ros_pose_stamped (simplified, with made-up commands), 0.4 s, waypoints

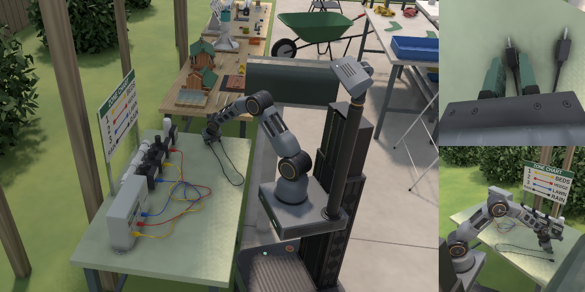R 332 -505 850, 9 -45 -89, -98 -19 0, 23. Base. Camera 753 1290 2061, -21 -80 -56, -97 25 2
pose: {position: {x: 0.3322, y: -0.5048, z: 0.8505}, orientation: {x: 0.749, y: -0.620, z: 0.181, w: 0.148}}
gripper: {position: 0.0226}
base: {forward: 0.0000, left: 0.0000, turn_left: 0.000}

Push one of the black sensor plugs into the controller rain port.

pose: {position: {x: 0.3334, y: -0.5103, z: 0.8401}, orientation: {x: 0.749, y: -0.620, z: 0.182, w: 0.149}}
base: {forward: -0.0001, left: 0.0000, turn_left: 0.000}
